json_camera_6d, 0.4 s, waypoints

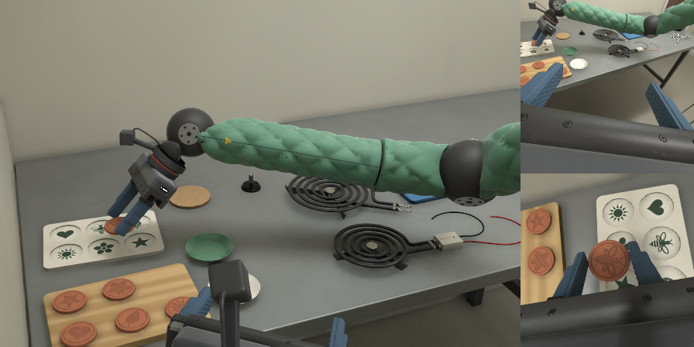R -257 84 1167, -64 76 9, -39 -43 81, 54. L 8 129 572, 18 -20 96, 97 20 -14, 110. Camera 702, 1 -88 -47
{"right": {"position": [-0.257, 0.084, 1.167], "rotation": [-0.657, -0.486, -0.577, -0.393, -0.432, 0.811], "gripper": 0.054}, "left": {"position": [0.008, 0.129, 0.572], "rotation": [0.168, -0.959, -0.230, 0.969, 0.204, -0.141], "gripper": 0.110}}

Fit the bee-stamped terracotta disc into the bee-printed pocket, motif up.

{"right": {"position": [-0.285, 0.078, 1.201], "rotation": [-0.677, -0.509, -0.532, -0.319, -0.449, 0.835], "gripper": 0.049}, "left": {"position": [0.009, 0.128, 0.572], "rotation": [0.170, -0.958, -0.230, 0.969, 0.205, -0.140], "gripper": 0.110}}
